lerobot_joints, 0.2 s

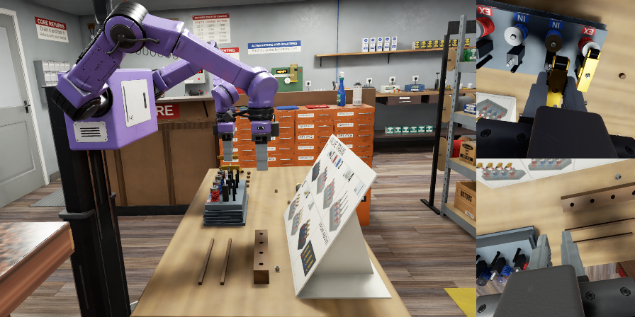R joints 132 21 24 83 -18 -70 37, 578 -245 228, 0 0 -100, 8 -100 0, 18. L joints 117 11 59 99 95 75 58, 441 -8 192, -1 1 -100, -8 100 1, 23. Torso joints 827. Base. Camera 663 -1134 474, -16 96 -25, 99 15 -5
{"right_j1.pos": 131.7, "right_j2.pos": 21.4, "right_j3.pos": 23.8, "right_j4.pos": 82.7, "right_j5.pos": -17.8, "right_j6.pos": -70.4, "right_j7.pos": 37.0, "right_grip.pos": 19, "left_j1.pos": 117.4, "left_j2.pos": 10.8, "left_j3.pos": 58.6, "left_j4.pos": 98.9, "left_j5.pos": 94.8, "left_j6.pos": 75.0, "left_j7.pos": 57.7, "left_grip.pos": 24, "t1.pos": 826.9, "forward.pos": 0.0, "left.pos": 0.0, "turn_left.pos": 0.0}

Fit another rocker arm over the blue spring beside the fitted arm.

{"right_j1.pos": 131.8, "right_j2.pos": 21.3, "right_j3.pos": 23.9, "right_j4.pos": 82.8, "right_j5.pos": -17.8, "right_j6.pos": -70.4, "right_j7.pos": 37.0, "right_grip.pos": 19, "left_j1.pos": 115.8, "left_j2.pos": 9.5, "left_j3.pos": 58.6, "left_j4.pos": 98.2, "left_j5.pos": 94.1, "left_j6.pos": 73.3, "left_j7.pos": 59.9, "left_grip.pos": 0, "t1.pos": 827.0, "forward.pos": 0.0, "left.pos": 0.0, "turn_left.pos": 0.0}
